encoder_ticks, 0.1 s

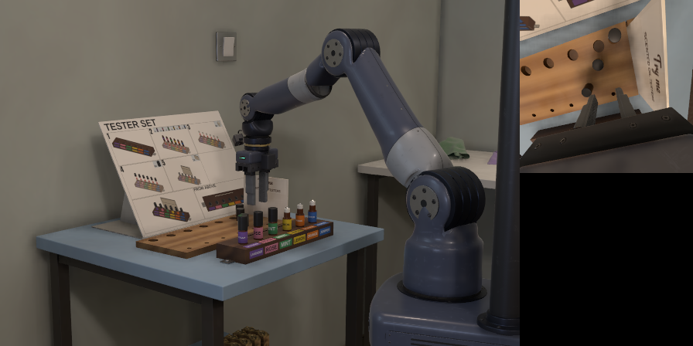R joints 32 48 59 0 73 -14, 539 -298 876, 0 0 -100, -31 -95 0, 36. Torso joints 410. Base. Camera -87 1386 1240, 34 -93 -16, -94 -34 0
2412,2597,2721,2051,2873,1886,36,410,0,0,2048

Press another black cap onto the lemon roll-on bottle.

2411,2594,2725,2051,2871,1886,36,410,0,0,2048
